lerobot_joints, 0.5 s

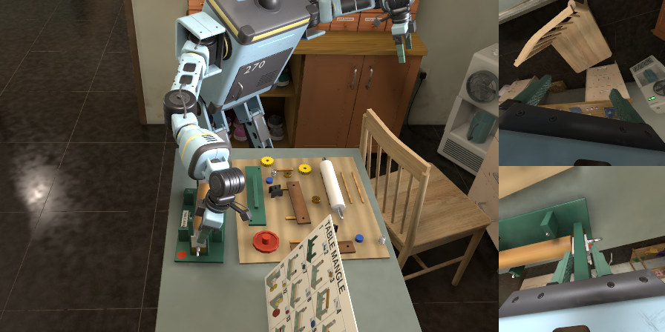R joints 107 51 -87 45 -107 95 -56, 547 -605 101, -21 -25 -94, 77 -64 0, 35. L joints 132 73 -81 121 -92 103 -109, 443 385 311, 31 15 -94, -42 91 1, 110. Torso joints 423. Base. Camera 1301 -1105 1128, -57 50 -65, 64 77 4
{"right_j1.pos": 107.4, "right_j2.pos": 51.0, "right_j3.pos": -87.2, "right_j4.pos": 45.3, "right_j5.pos": -107.1, "right_j6.pos": 95.4, "right_j7.pos": -55.9, "right_grip.pos": 32, "left_j1.pos": 131.9, "left_j2.pos": 73.0, "left_j3.pos": -80.8, "left_j4.pos": 121.3, "left_j5.pos": -92.3, "left_j6.pos": 103.5, "left_j7.pos": -109.0, "left_grip.pos": 100, "t1.pos": 423.1, "forward.pos": 0.0, "left.pos": 0.0, "turn_left.pos": 0.0}

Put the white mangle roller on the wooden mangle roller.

{"right_j1.pos": 109.0, "right_j2.pos": 51.5, "right_j3.pos": -87.1, "right_j4.pos": 46.2, "right_j5.pos": -107.4, "right_j6.pos": 97.1, "right_j7.pos": -56.0, "right_grip.pos": 34, "left_j1.pos": 131.9, "left_j2.pos": 73.0, "left_j3.pos": -80.8, "left_j4.pos": 121.3, "left_j5.pos": -92.3, "left_j6.pos": 103.5, "left_j7.pos": -109.0, "left_grip.pos": 100, "t1.pos": 423.2, "forward.pos": 0.0, "left.pos": 0.0, "turn_left.pos": 0.0}
